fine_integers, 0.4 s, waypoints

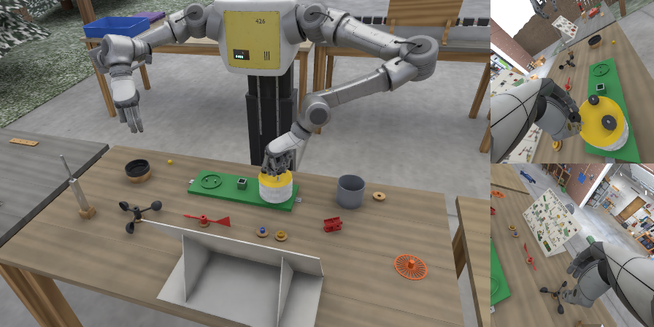R 625 -216 322, -1 0 -100, 86 50 0, 33, tips 15 26 134, 25 75 135, 7 75 135, -11 44 71. L 527 204 147, 0 -2 -100, -50 87 -2, 18, tips 16 -33 134, 26 -68 136, 6 -67 135, -11 -46 61. Base. Camera 1404 446 847, -75 -30 -59, -33 94 -7
62539,-21645,32203,-15644,-27182,28,3280,1450,2602,13440,2528,7514,13535,710,7489,13544,-1105,4376,7135,52714,20412,14733,8121,-30270,309,1791,1567,-3306,13417,2559,-6780,13579,626,-6654,13514,-1067,-4634,6058,0,0,0

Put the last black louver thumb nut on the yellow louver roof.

62527,-21649,32207,-15642,-27176,15,3269,1493,2608,13443,2528,7499,13532,711,7485,13547,-1104,4376,7145,52675,20314,13859,8052,-30006,611,321,1368,-4108,13216,2476,-6352,13449,703,-6307,13425,-1065,-4638,6052,0,4,1
